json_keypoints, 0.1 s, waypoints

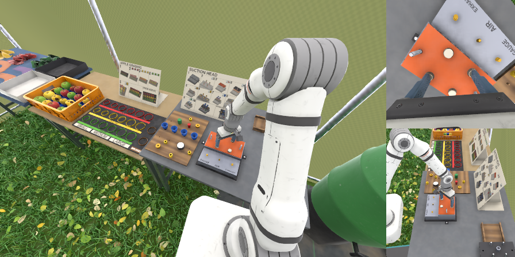R 482 131 86, 0 0 -100, -62 79 0, 93. Base. Camera -3 173 737, 62 19 -76, 29 -96 0
{"arm": {"points": [482.2, 130.9, 206.2, 517.1, 86.3, 86.2, 447.2, 175.4, 86.2]}, "base": [0.0, 0.0, 0.000]}

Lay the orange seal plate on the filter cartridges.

{"arm": {"points": [493.8, 113.2, 228.1, 528.3, 68.5, 108.0, 459.5, 158.4, 108.1]}, "base": [-0.6, 0.0, 0.000]}
